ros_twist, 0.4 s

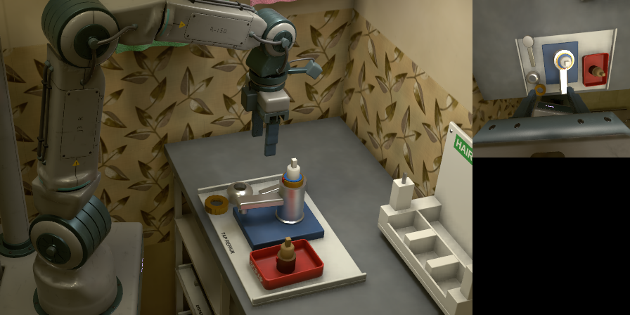R 411 166 1037, -1 0 -100, 27 -96 -1, 59. Camera 268 -1086 1853, 6 82 -56, 100 -5 3

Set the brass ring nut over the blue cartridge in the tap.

twist: {linear: {x: -0.166, y: 0.064, z: -0.072}, angular: {x: 0.00, y: -0.01, z: 0.00}}
gripper: {position: 0.059}
